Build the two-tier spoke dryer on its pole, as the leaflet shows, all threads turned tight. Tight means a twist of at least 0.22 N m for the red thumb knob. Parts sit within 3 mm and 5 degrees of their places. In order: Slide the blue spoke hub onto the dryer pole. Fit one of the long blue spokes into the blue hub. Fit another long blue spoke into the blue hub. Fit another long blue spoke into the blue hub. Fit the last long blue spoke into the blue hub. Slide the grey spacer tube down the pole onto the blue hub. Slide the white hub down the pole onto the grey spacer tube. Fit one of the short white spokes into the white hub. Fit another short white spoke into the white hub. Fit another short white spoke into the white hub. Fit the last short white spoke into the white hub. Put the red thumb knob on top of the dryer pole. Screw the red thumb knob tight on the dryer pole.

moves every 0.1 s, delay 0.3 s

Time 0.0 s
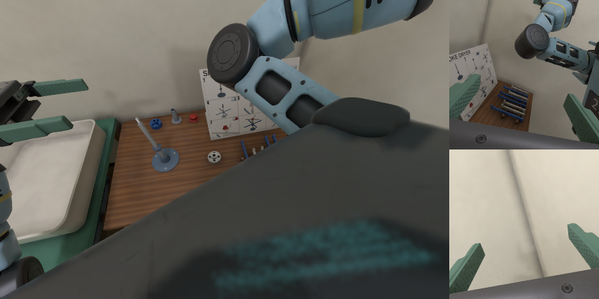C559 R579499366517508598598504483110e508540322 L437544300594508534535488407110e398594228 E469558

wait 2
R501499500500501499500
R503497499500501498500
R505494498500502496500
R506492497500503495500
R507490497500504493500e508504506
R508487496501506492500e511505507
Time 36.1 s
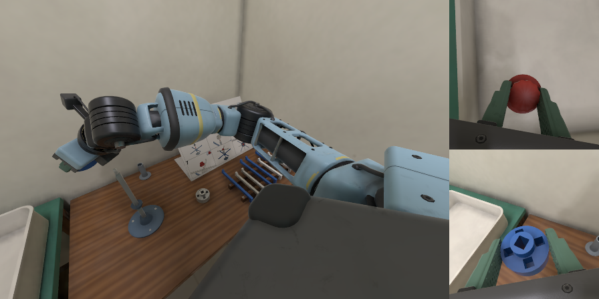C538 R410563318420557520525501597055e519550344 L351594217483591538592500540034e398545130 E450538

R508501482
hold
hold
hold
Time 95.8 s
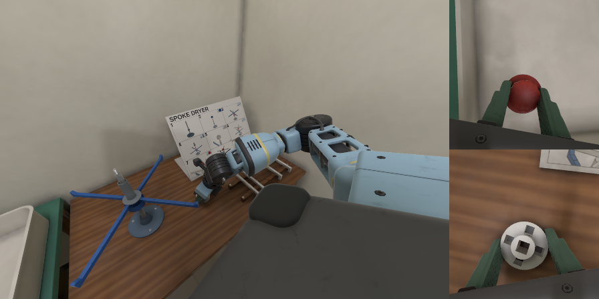C538 R478632343465592520550500586054e569561348 L351594217483591538591500540034e398545130 E450538

R487453500503490499500
R481450495502491499500
R476450489501494500500e477482505
R472450485e470481505
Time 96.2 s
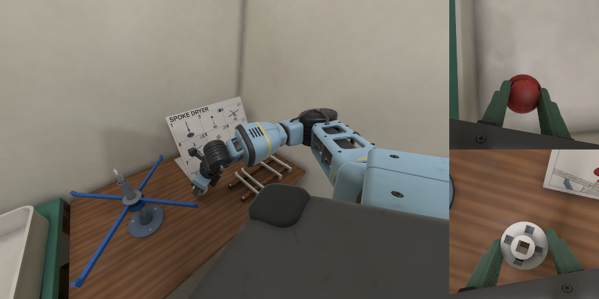C538 R474616344464591520541497591054e568555349 L350594217483591538591501540034e398545130 E450538

R471451483e465482504
R471452482499501499500e462481502
R470453481e460478499
R468453480499500501500
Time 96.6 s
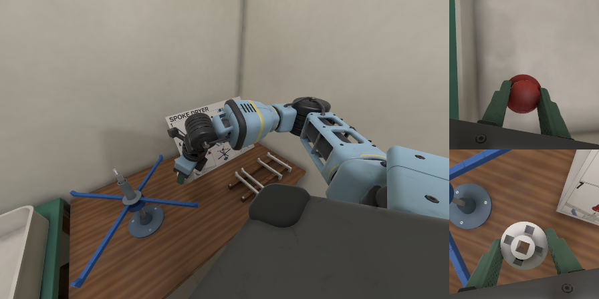C538 R463593337463591518536496593054e556547351 L351594217483591538591501540034e398545130 E450538

R467458479498499501500
R468463478498499500500
R472470481498499501500
R478478485498499501500
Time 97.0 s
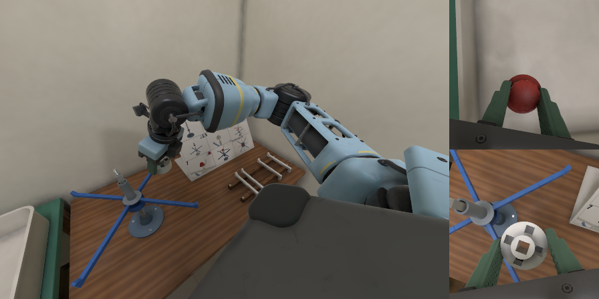C538 R449574329463592516536498593054e539538349 L350595217483591538591501540034e398545130 E450538

R488488492
hold
R500500500
hold
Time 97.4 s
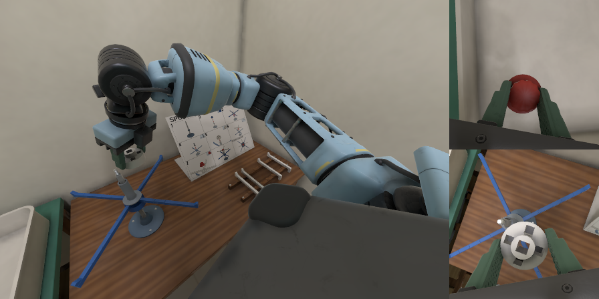C538 R439564322462592513534501594054e527533346 L350595217483591538591501540034e398545130 E450538

R498500500
R487501496
R475503491
R474504490e477497490
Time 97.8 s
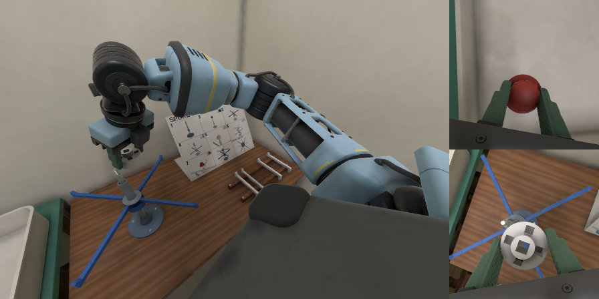C538 R439564322462592513534501594054e527533346 L350594217483591538591501540034e398545130 E450538

R481504493e485497493
R491505497
R498509499
R500510500
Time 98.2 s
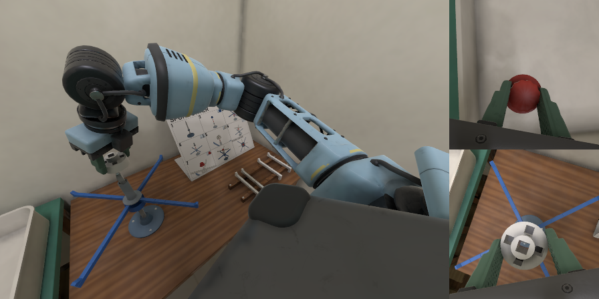C538 R430565319462592513535501594054e519532342 L351594217483591538591500540034e398545130 E450538

R500512500
R500513500
R500513500
R500513500
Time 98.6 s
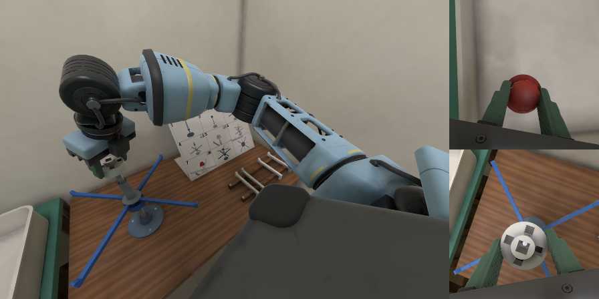C538 R429569318462592513534501594054e518534342 L351594217483591538591501540034e398545130 E450538

R500513500
R500511500
R500507500
R500506500
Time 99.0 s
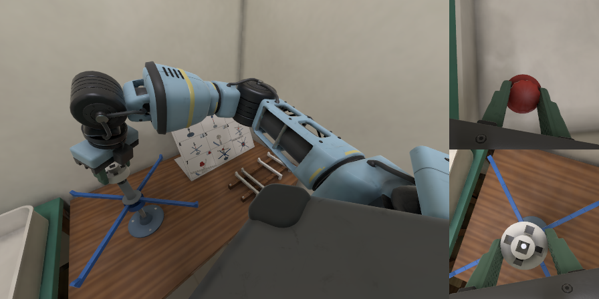C538 R429574318462592513535501594054e518536343 L351594217483591538591501540034e398545130 E450538

R500507500
R500506500
R500504500
R500502500
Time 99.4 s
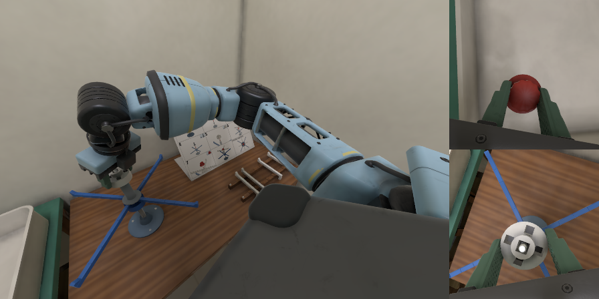C538 R429578318462592513534501594054e518539343 L351594217483591538591501540034e398545130 E450538

hold
hold
R500501500500500500522
hold
hold
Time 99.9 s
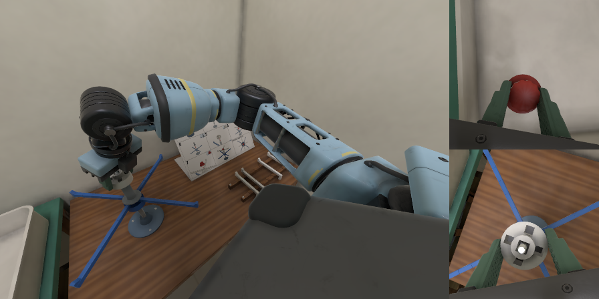C538 R429579318462592513535501594054e518539343 L351594217483591538591501540034e398545130 E450538

hold
hold
hold
hold
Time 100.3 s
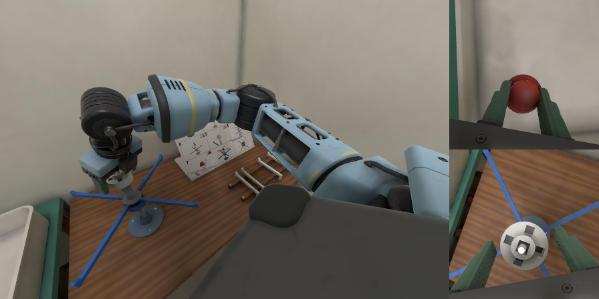C538 R429579318462592513535501594076e519539343 L351594217483591538591500540034e398545130 E450538

hold
R504491499
R510482498500500500497
R521479500500501499500
R532483503501502499495
R543491509502503498500
R552499514502504497495e544497512
R558504517502504497500e552500511
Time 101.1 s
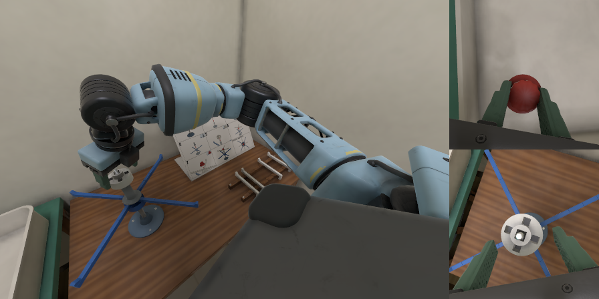C538 R436572318463592514535500593069e525536345 L351594217483591538592500540034e398545130 E450538

R561507518503505497496e556504508
R560510519503505497500e556507504
R559512521502505497495e559508499
R557514524501506496500
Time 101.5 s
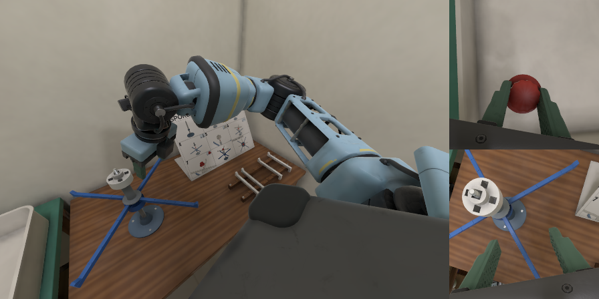C538 R458572324466592519541496591060e546536350 L351594217483591538592500540034e398545130 E450538

R555517528501506495496
R553519530501506495500
R552520532501507496496
R552520532501507496500
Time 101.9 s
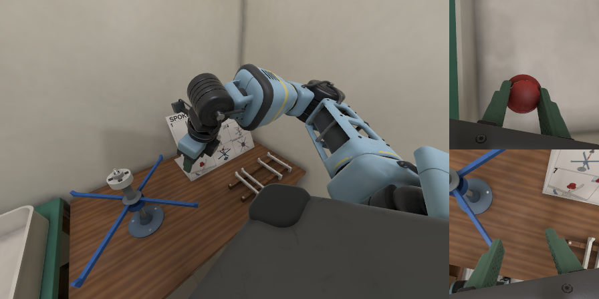C538 R484578334473593525548491587051e572541348 L351594217483591538592500540034e398545130 E450538

R551520532501507495496
R551521532500507496500
R550522532498507497496
R550523531496507498500e534503473
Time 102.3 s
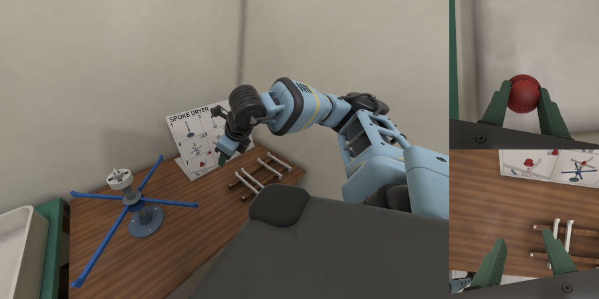C538 R507586348481594528556486582043e595546338 L351594217483591538592500540034e398545130 E450538

R549524530495508498496e528504475
R548524530493508499500e522504478
R548524530492507499497e517502482
R549525530492507499500e511500487
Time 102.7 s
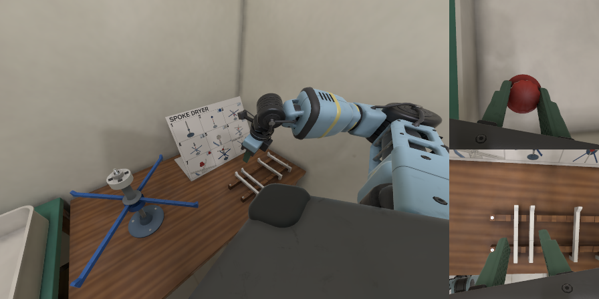C538 R526595360488596527563487577039e608547329 L351594217483591538592500540034e398545130 E450538

R549525530493507499497e507501492
R547524529493507498500
R544522528493507498500
R537519523494506499500
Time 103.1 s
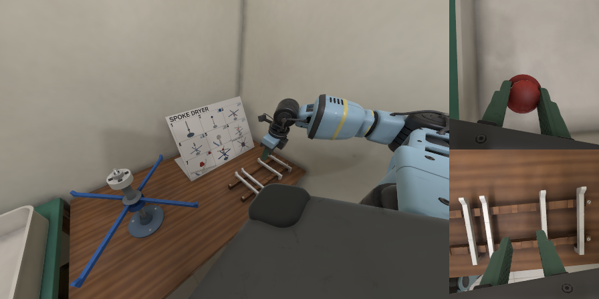C538 R551607375492598516572495570029e617548320 L351594217483591538592500540034e398545130 E450538

R528514517496505499500
R515507509
R504502503500501499497
hold
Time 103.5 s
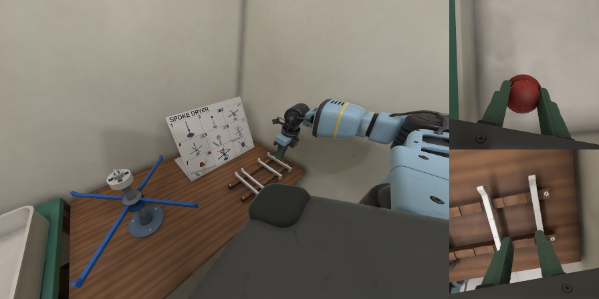C538 R569617386494600506578500563029e615548321 L350594217483591538591501540034e398545130 E450538

hold
hold
hold
hold
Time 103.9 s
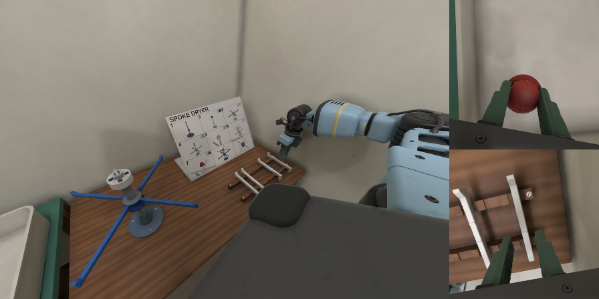C538 R571618388496600506579500561029e615548322 L350594217483591538591500540034e398545130 E450538

hold
R500507500
R500514500
R500516500
R500516501
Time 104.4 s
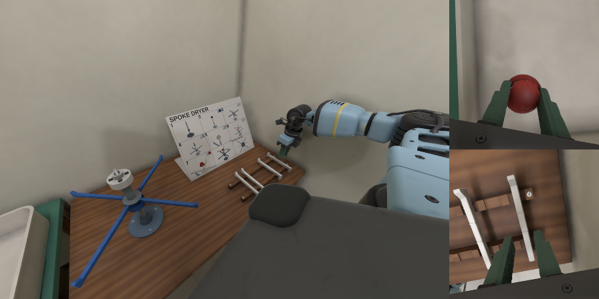C538 R571619388496600506579500561026e615548322 L350594217483591538591500540034e398545130 E450538

R500517500
R500517500
R500513500e498503503
R499508501e499504502
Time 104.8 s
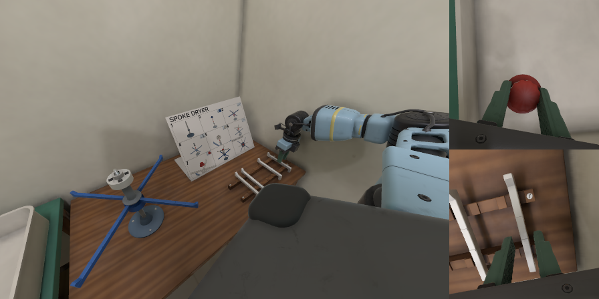C538 R571626388496600506579500561026e613548324 L350594217483591538591501540034e398545130 E450538

R500504500
R500501500
hold
R500500500500500501474
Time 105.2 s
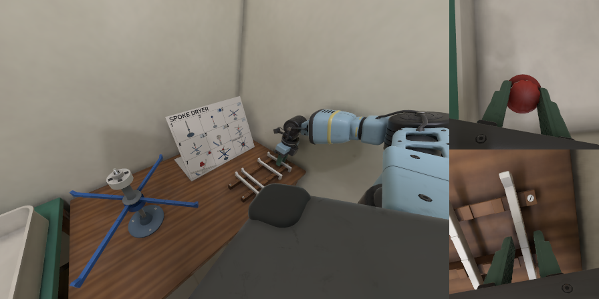C538 R571630388496600506579500561026e613548324 L351594217483591538591500540034e398545130 E450538

hold
R500500500500500500500
hold
R500500500
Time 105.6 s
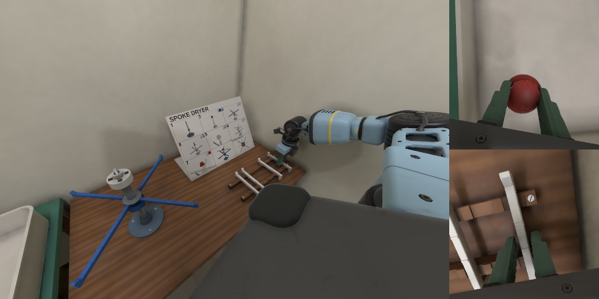C538 R571630388495600506579500561009e613548324 L351594217483591538591500540034e398545130 E450538

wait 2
R500492500
R499483499500499500500
R493475496502495500500
R485472492503489500500
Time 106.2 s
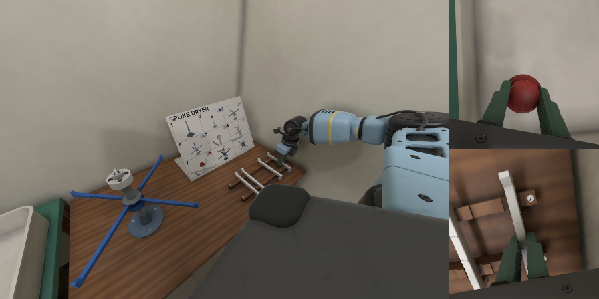C538 R571630388495600506579500561009e613548324 L351594217483591538591500540034e398545130 E450538

R475473486505481499500
R465475481507474498500
R458476476509469497500e501502499
R454477474510467496500
